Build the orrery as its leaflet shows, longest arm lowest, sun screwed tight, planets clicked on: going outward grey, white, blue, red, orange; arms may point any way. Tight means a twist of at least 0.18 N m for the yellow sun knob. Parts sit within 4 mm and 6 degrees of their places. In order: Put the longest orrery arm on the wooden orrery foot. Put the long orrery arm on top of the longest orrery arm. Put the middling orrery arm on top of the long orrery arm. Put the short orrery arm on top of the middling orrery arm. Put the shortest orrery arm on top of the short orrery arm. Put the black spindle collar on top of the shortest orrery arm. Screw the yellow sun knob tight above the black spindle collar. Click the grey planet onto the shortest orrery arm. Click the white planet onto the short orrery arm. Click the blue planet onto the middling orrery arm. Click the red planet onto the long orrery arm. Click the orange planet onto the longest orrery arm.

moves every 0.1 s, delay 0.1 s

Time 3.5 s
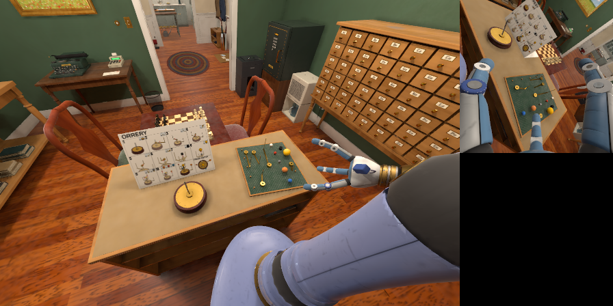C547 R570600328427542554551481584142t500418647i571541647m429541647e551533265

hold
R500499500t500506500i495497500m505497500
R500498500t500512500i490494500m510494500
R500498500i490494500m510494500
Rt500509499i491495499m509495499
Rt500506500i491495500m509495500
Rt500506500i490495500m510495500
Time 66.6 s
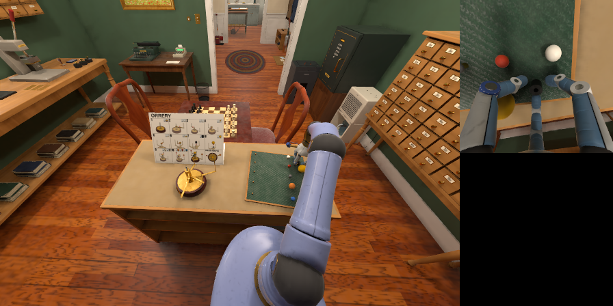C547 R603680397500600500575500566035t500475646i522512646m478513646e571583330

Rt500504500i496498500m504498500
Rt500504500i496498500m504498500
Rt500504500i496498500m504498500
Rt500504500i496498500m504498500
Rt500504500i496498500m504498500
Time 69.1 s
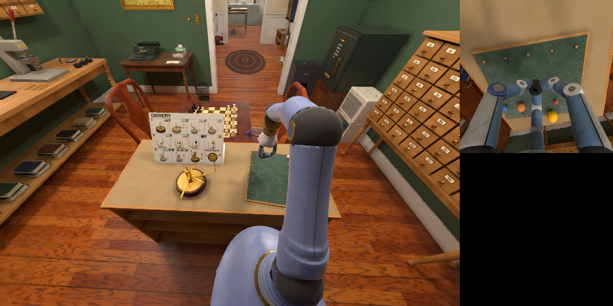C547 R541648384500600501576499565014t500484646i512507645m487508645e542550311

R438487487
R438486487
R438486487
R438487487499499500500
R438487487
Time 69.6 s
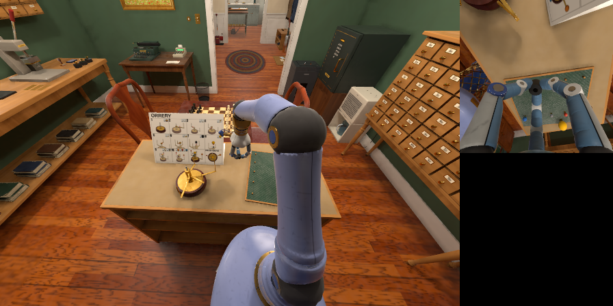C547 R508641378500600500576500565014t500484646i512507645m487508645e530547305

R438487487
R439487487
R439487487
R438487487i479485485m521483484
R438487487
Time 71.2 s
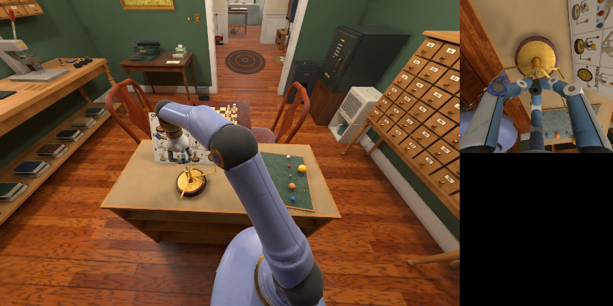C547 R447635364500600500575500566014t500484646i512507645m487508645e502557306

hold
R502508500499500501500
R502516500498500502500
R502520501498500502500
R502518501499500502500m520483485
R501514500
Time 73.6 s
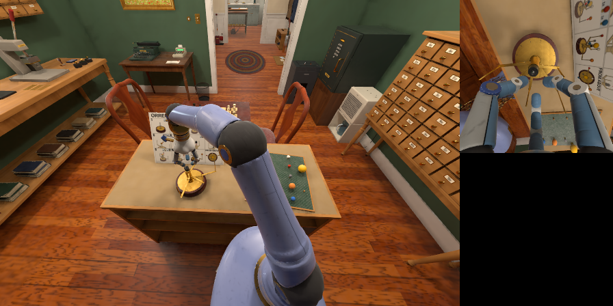C547 R453637365495600500571504570034t500473646i521512646m479512646e506555306

R553502504508482505500
R561507505510479505500
R566508506511477504500
R566508506512477504500
R565509506512477503500
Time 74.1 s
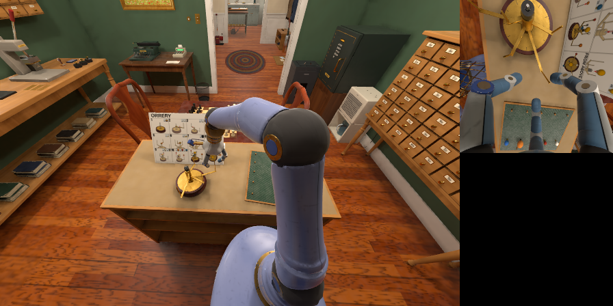C547 R482639368484598513542495591054t500465647i530517647m469517647e525542296

R565509506513478502500
R565509506513478501500
R565509507513478499500
R565509507512478495500e529500497
R565509507510478492500
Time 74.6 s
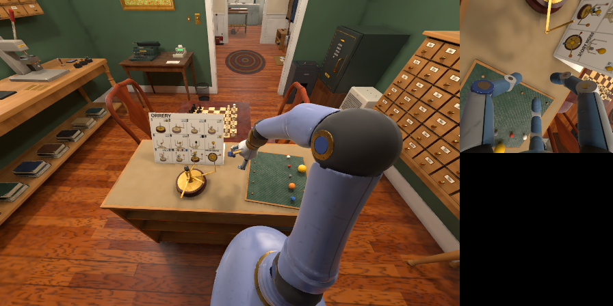C547 R516643372474593527504473596054t500465647i530517647m469517647e542538289

R565509507507479490500
R565509508503479488500
R564508508500478487500
R564508509497478487500
R564508509495477488500
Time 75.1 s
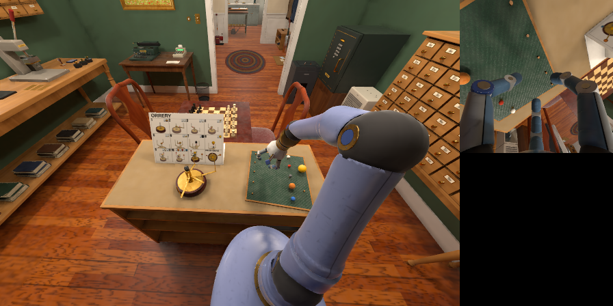C547 R550648376481595524461470587054t500465647i530517647m469517647e555541293

R565509509495477488500
R565509509494477489500
R563508509494477489500
R561508508494479490500
R555508507494481492500
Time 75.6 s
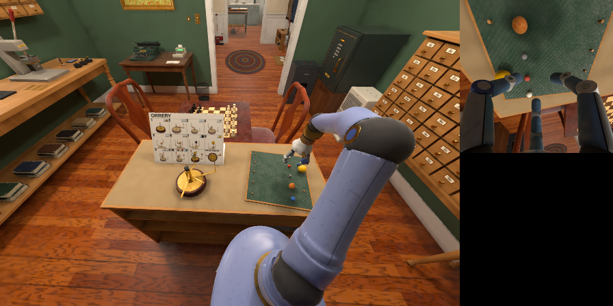C547 R584653380493599509425489565054t500465647i530517647m469517647e568551303

R545509507494484494500
R533512506496488495500
R519516503498493496500
R509518501499496498500
R503512501
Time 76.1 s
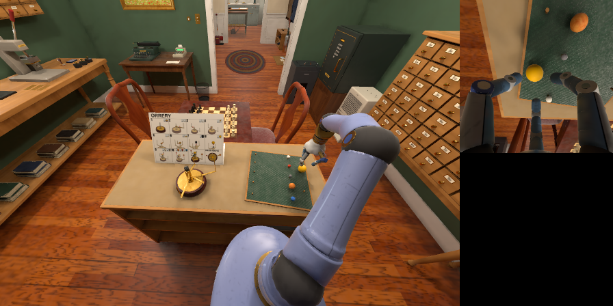C547 R602659382499600500412499548054t500465647i530517647m469517647e577562311

R501505501500500499500
hold
R499499500
hold
hold
hold
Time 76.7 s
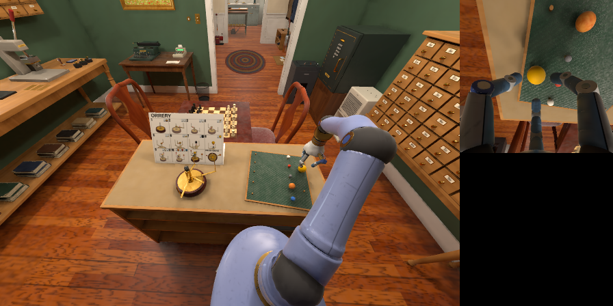C547 R603662382500600500411500547054t500465647i530517647m469517647e577564313

R500506501500497500500
R499513501500494500500
R499521501500493500500
R499526501500493501500
R500524501
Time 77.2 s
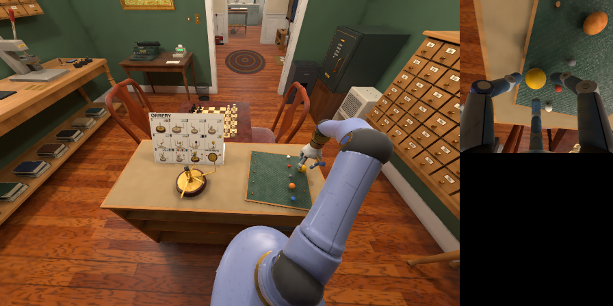C547 R603668382500600500408500539054t500465647i530517647m469517647e579566314

R500519500500498500500
R500510499
hold
hold
hold
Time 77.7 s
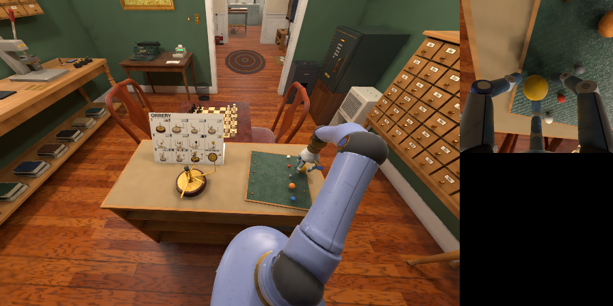C547 R603675382500600500407500536054t500465647i530517647m469517647e580570316

Rt500503500i497498500m503499500
Rt500505500i495497500m505498500
R500500500
Rt500505500i495497500m504497500
Rt500505500i495497500m504497500
Rt500505500i495497500m504497500
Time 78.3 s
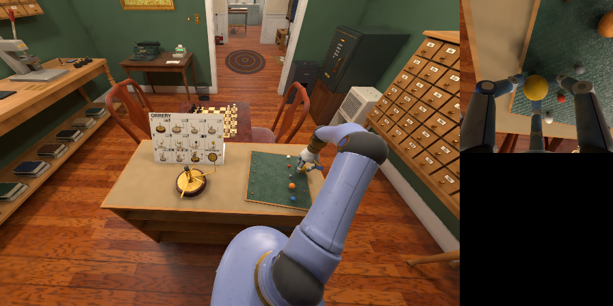C547 R603675382500600500407500536042t500471646i525514647m474515647e580570316

Rt500500501i495497500m504498500
Rt500504498i494496497m506497497
Rt500513495i484491492m516491493
Rt500522490i475486485m525486486
R500498500t500522490i474486485m526485486
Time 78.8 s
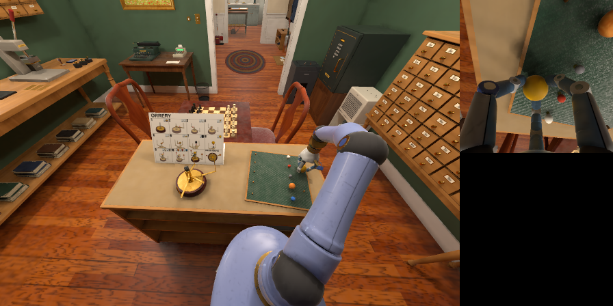C547 R603675382500600500407500536036t500473646i522512646m477513646e580570316

R500489500
R499477500m525485486
R494463499500498500500
R487455498500494500500
R474461496500489500500
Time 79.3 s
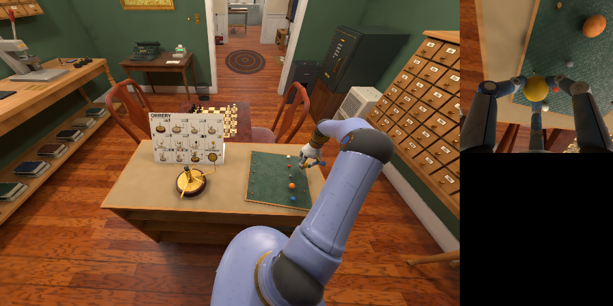C547 R601664382500600500406500535035t500474646i521512646m477513646e578566313

R461472495500483500500
R448481494500478500500
R439485493500474500500
R435486492499472500500
R434486491499472501500
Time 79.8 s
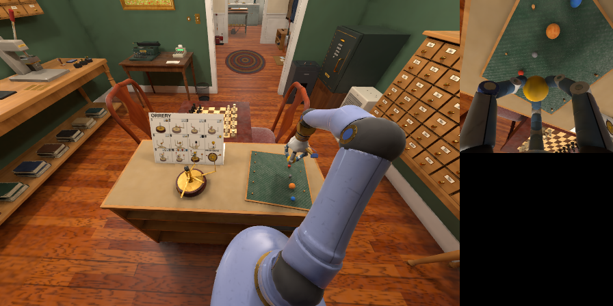C547 R580652380500600501400500504035t500474646i521512646m477513646e568553306

R434487491499472501500
R434487492500472501500
R434487492500472500500
R435487492500472500500
R434486492499471501500
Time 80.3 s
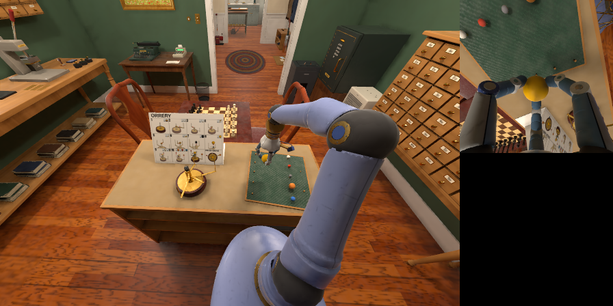C547 R542644375501600501413501450035t500474646i521512646m477513646e557547302

R434486493499472501500
R434487492500472501500
R434487492500472501500
R435487492500472501500
R435487492500472500500
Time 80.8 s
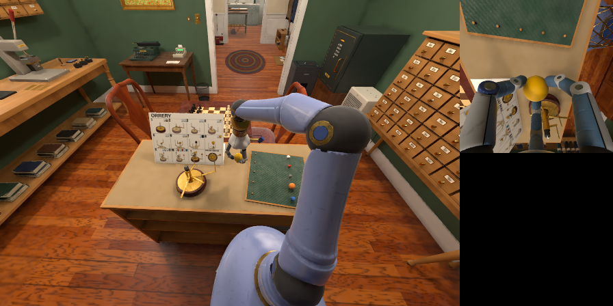C547 R507637371500600500450500414035t500474646i521512646m477513646e547546304

R435486492500472500500
R434486492500472501500
R434486493500472501500
R435487493500472501500
R439488493500474501500
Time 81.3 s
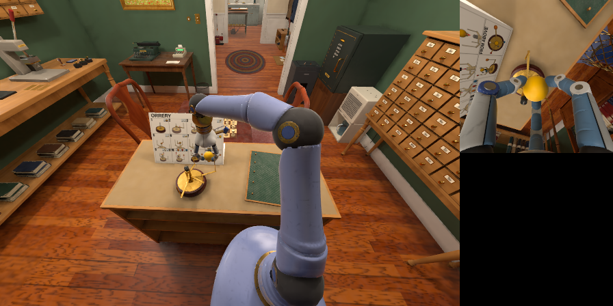C547 R472630367500600500498500400035t500474646i521512646m477513646e534552313

R446489493500477501500
R457494495501482501500
R468500496501487501500
R481509498500492501500
R491515499500496500500
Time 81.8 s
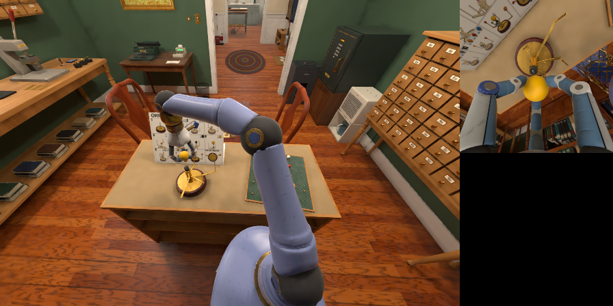C547 R449628364500600500532500405035t500474646i521512646m477513646e518561319

R497512500
hold
hold
R501499500i476485486m525484486
hold
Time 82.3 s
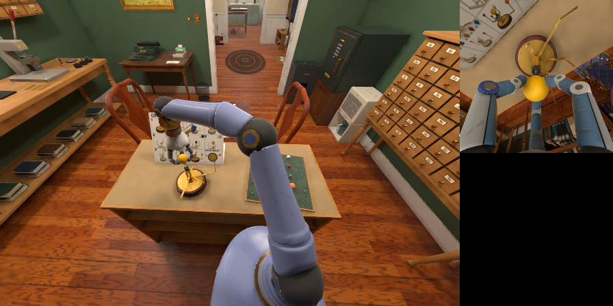C547 R447632364500600500534500406035t500474646i521512646m477513646e516563320

hold
hold
R501506500
R501513500499500501500
R501515500
R501513500
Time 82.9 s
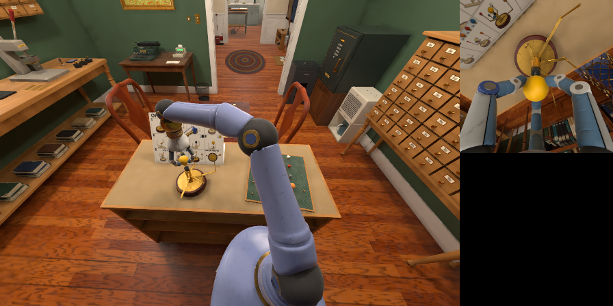C547 R448635364499600499534499406035t500474646i521512646m477513646e517564321

R501510500
R500507500
R500505500
R500505500
hold
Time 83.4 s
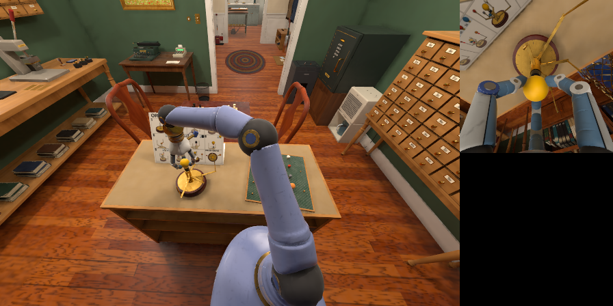C547 R448640364499600499534499406035t500474646i521512646m477513646e517565322

hold
hold
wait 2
R500501500500524500500t500522490i474484484m526482484
R500501500500549500500
R500501499499560500500e495494493
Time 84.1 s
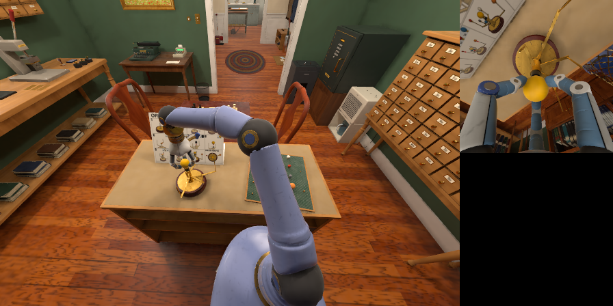C547 R448640364499600499512500401035t500474646i521512646m477513646e516564321

R500501500499561500500
R500501500499561500500
R500501500500561500500
R500501500499561500500
R500501500499562500500
